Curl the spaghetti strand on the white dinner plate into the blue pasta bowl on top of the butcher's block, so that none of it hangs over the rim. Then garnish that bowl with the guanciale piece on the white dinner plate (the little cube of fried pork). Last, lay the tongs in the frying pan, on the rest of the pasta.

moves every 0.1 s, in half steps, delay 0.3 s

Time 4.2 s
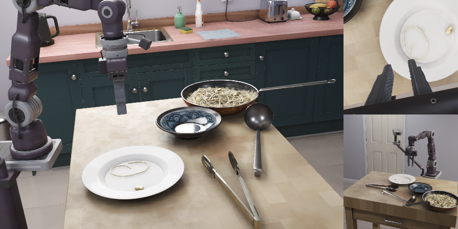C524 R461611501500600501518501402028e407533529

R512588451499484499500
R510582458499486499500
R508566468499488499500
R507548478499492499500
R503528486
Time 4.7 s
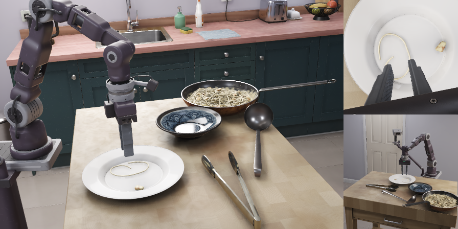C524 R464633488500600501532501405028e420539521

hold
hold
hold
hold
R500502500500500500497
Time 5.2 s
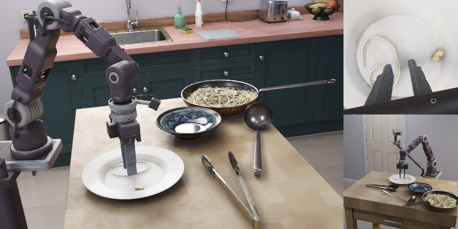C524 R465640485500600500535500406028e423541518

R500504500500502500500
R500506503500506500500
R500508503500508500500
R499510501500506500497
R499508501500506500500
R497508503500506500497
R499510501
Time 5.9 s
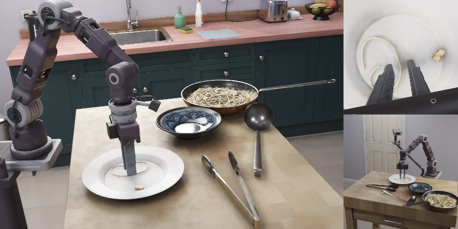C524 R465642485500600500531500405022e424542519

R500512500500502500500
R500510500
R500510500
R500510500
R500500500
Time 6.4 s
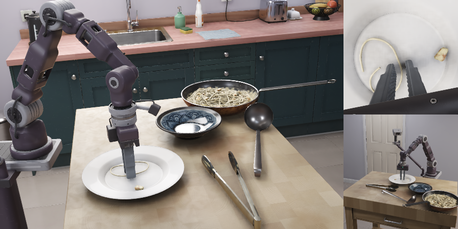C524 R464644485500600500528500404019e425542518

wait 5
R500500500500500500497
hold
hold
hold
R500500500500500500497
hold
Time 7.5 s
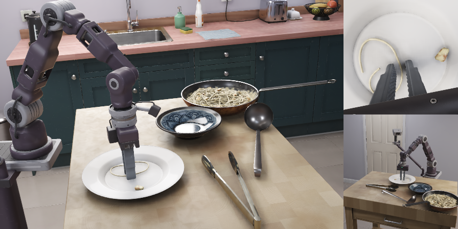C524 R464645485500600500528500404019e425542518

R500500500500500500497
hold
R500500500500500500497
hold
R500500500500500500497
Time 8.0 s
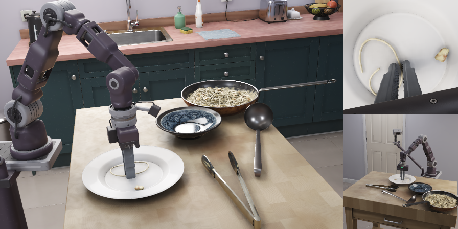C524 R464645485500600500528500404010e425542518

hold
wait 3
R500500500500500500508
hold
hold
hold
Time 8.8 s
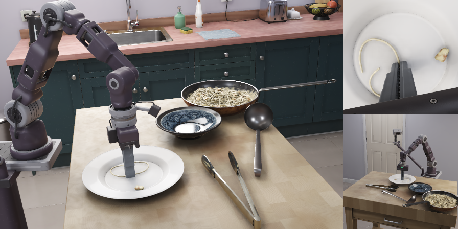C524 R464645485500600500528500404002e425542518

hold
R503478503500504500500
R503456506500510500500
R505430509501516499500
R507412510501520499500
R508396512501524499500
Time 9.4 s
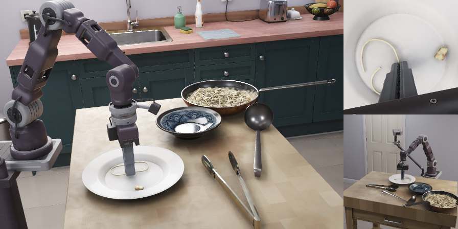C524 R465640486500600500525500403003e423541520

R511390515501526499500
R516392523503528497500
R523398536503530497500
R535412555503532497500
R547432571503534497500
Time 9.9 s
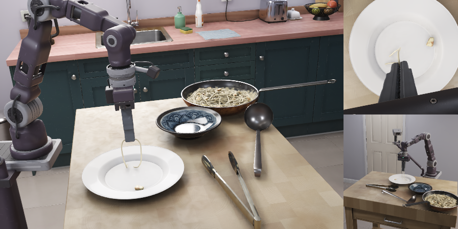C524 R467614490502600501503500400003e415536524

R556458584504532499500
R561476593504530499500
R563492597503528497500
R564500599503526497500
R564504599503526497500
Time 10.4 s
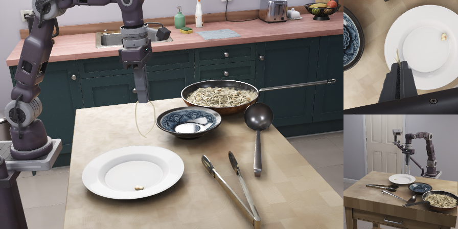C524 R479598508504600501475502403003e419538531

R565506597503526497500
R564512596503528494500
R563518595503528494500
R557526589503524497500
R552532577503520497500
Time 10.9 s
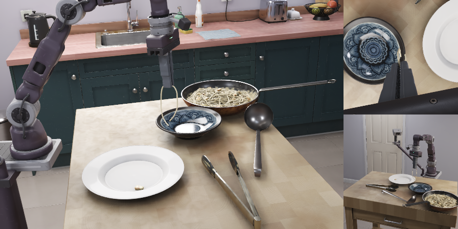C524 R496599533506600501452504412003e431545541

R539530557503516497500
R527524538503512497500
R513514520
hold
hold
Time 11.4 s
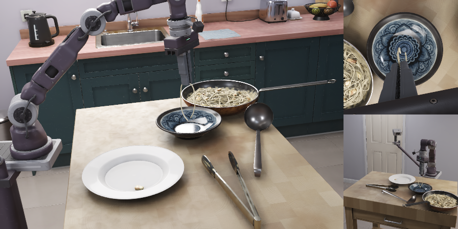C524 R507605550508600501438506422003e441555549

hold
hold
hold
hold
R500520500499500501500
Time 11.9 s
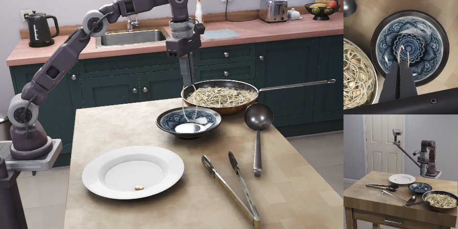C524 R508606551509600501438507422003e442555550

R499542499
R496558496498500504500
R493562493500500506500
R491562487
R488562484498500504500
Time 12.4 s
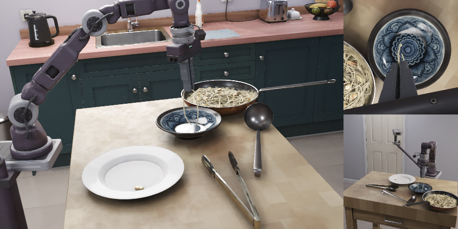C524 R508614550507600501437505422003e441554550

R485558481498500504500
R485560481498500504500
R485556481498500504500
R486554485498500504500
R489546488500500503500
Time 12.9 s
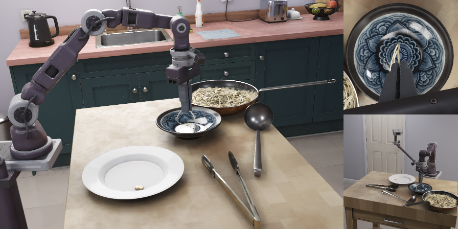C524 R504630546503600500437502422003e441554549

R493536490500500503511
R497522494
hold
hold
hold
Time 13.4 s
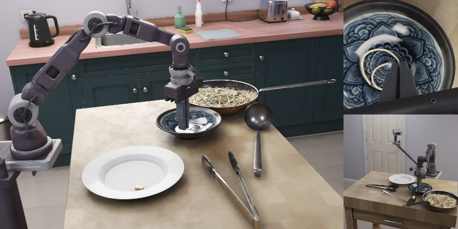C524 R502641543500600500437500422003e443556549

hold
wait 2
R496480493500506500500
R492460483500512500500
R485442463500522500500
R476434441500528500517
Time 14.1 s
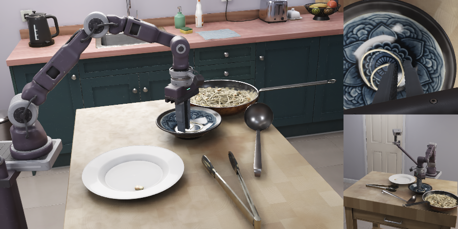C524 R502639543500600500436500423014e442555549

R466442419500534500500
R461462408501536501500
R459480399501536501500
R458492395499534501500
R455498392499534501500
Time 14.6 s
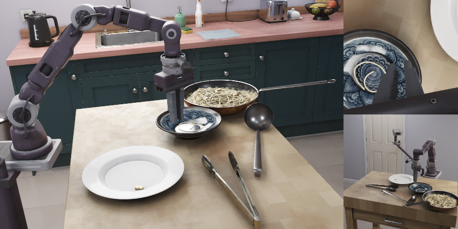C524 R495625526501600501419501442014e435548542

R455500392499532501500
R455500392499532501500
R456502393499532501500
R458510395499534501500
R459522402499536501500
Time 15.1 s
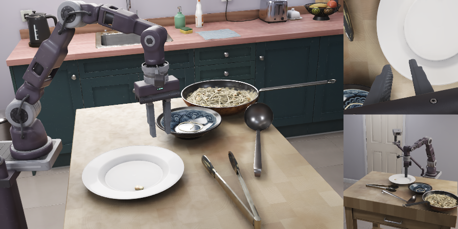C524 R483624499500600501405500469031e431545531

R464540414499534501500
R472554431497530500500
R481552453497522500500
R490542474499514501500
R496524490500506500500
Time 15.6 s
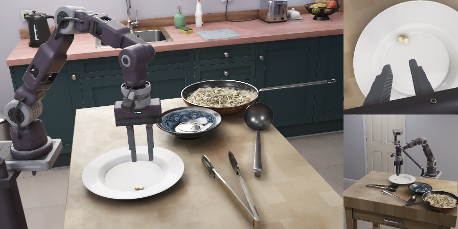C524 R473632475500600501400500498031e433548520

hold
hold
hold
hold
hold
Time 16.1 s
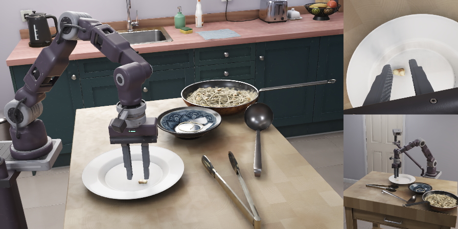C524 R471638472500600500400500505031e435550518

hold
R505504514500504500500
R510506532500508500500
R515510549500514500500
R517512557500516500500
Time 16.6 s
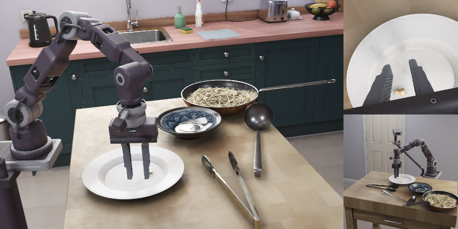C524 R472638473500600500400500506031e435550518

R516516556500514500500
R514518544500510500500
R509522527500506500500
R502522511500504500500
R500514503
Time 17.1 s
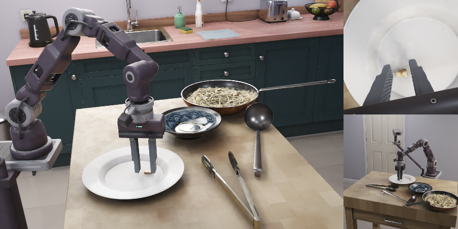C524 R476642486500600500402500517031e437549527

hold
hold
R500500500500500500497
R500500500500500500496
hold
R500500500500500500497
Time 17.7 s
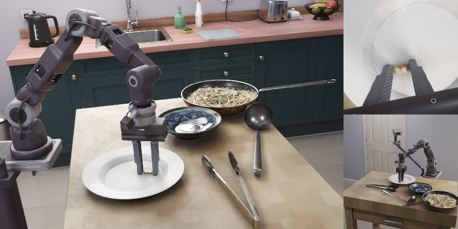C524 R476645487500600500402500519031e438550528

hold
R500500500500500500497
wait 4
R501482504500498500500
R504462510500496500500
R512442522500494500500
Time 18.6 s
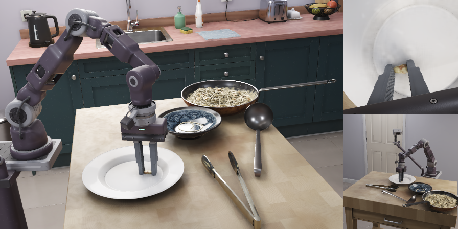C524 R476645487500600500402500519023e438550528

R518430535500492500500
R525432553501492501500
R533442571501490501500
R540460585500490500500
R544478592500490500500
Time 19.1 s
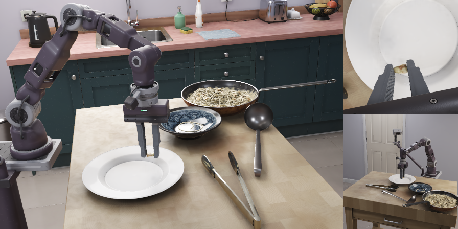C524 R480630494500600500401500514023e433546532

R546492597501490499500
R547498595501490499500
R546502597503490500500
R544504595503490500500
R544510595501490499500
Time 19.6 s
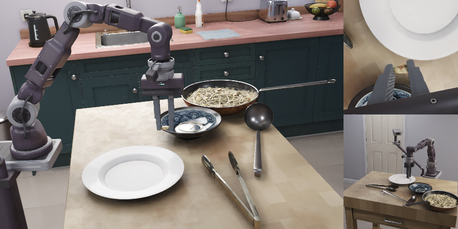C524 R491624518500600499400500505023e435548542

R544518592500490500500
R539530581500492500500
R533538568501494499500
R522536545501496499500
R513530526501496499500
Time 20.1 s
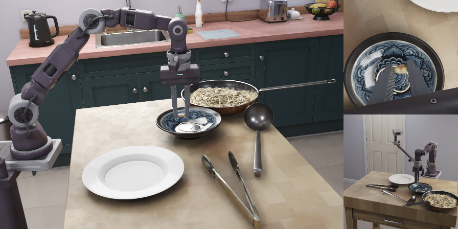C524 R503628541499600499400499496023e442556552

R505518512
hold
R500500500
hold
hold
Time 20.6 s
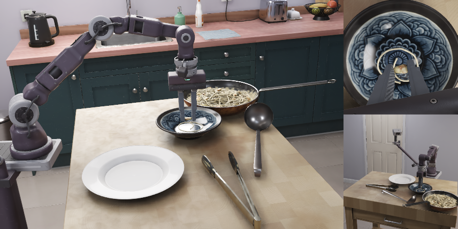C524 R506634548500600500400500494023e445560555

R501514499
R501526499
R503532500
R501528501500500500511
R500518500
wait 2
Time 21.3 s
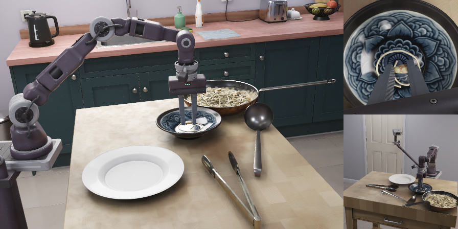C524 R506639548500600500400500494023e446562555

hold
hold
R503480494497498500500
R503460486493496498500
R507438466486494497500
R512426448482494495494
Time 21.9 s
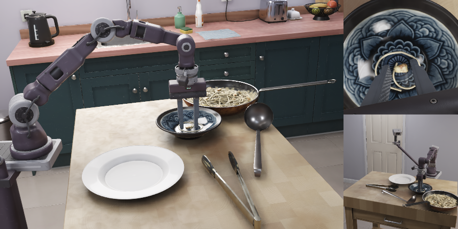C524 R506641548500600500400500494034e446561555

R519430423479492495500
R522446403476492495500
R524470391475492496500
R527488385476492495500
R529496384478492496500
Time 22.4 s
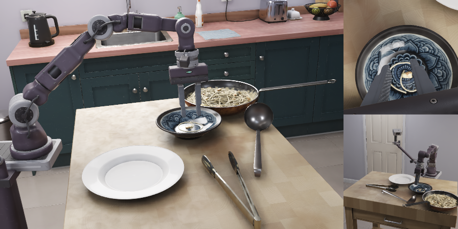C524 R509624534504599486401502487034e445560552

R529498384479492495500
R529500384479492495500
R527500382478492493500
R529502384478492493500
R527502382476492495500
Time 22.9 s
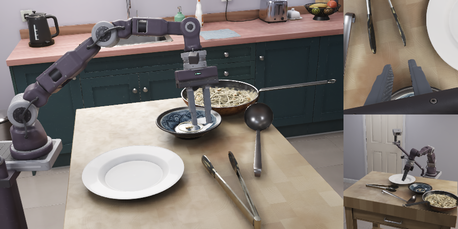C524 R516621505509594468402502480028e451564543

R529510384476490495500
R529522387475490493500
R524538405478492493500
R519552423482494495500
R513550452486494497500
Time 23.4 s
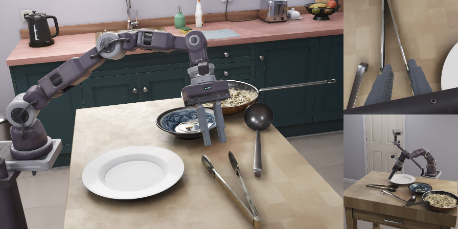C524 R522623475515586451404501472028e456571532

R507540472489496497500
R503524489
hold
hold
hold
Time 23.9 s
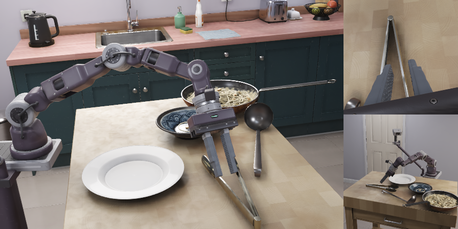C524 R526634460520578441405500468028e459577532

hold
R501512501
R501524501
R501534501
R500534500
R500530500
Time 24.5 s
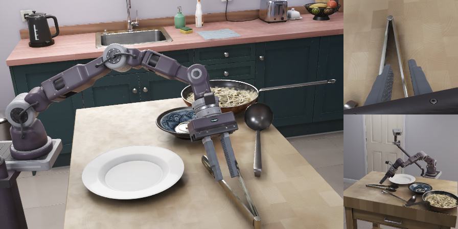C524 R526636460521578441405500467028e459578532

R500526500
R500516500
hold
hold
R500498500500500500472
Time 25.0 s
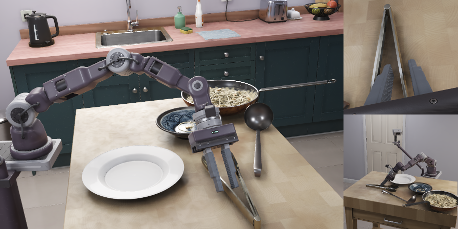C524 R526643460521578441405500467028e460580533

hold
R500500500
hold
hold
hold
hold
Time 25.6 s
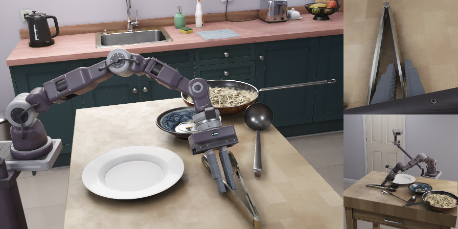C524 R526644460520578441405500468004e460581533

hold
R500480506
R498456513500498500500
R496430520500496500500
R495412530500492500500
R495404545499482499500e463436531
R498412559499474499500
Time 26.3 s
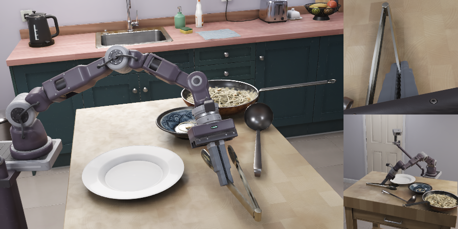C524 R526636462521578441406500466004e458576534

R503436577499468499500
R509464587499464499500
R516484600499462499500
R521494608500462497500
R524498617501462499500
